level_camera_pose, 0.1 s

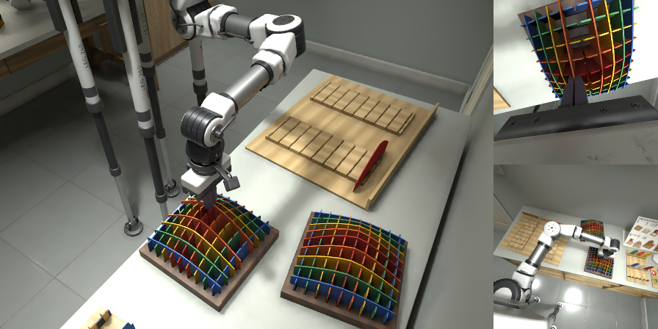R -81 676 574, 0 100 0, -58 0 -81, 1. Base. Camera 1631, 0 69 72, 100 -1 0
R480669394500600500442500419001 B500500500

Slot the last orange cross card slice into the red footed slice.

R480670394500600500442500419001
